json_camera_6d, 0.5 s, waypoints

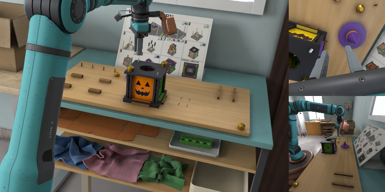R -26 -186 1371, -6 90 44, -25 -43 86, 37. Camera 607, 7 -90 -44
{"arm": {"position": [-0.026, -0.186, 1.371], "rotation": [-0.966, 0.059, -0.252, -0.252, -0.435, 0.864], "gripper": 0.037}}

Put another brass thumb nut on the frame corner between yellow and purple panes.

{"arm": {"position": [-0.110, -0.162, 1.456], "rotation": [-0.404, 0.381, -0.832, -0.913, -0.226, 0.340], "gripper": 0.037}}
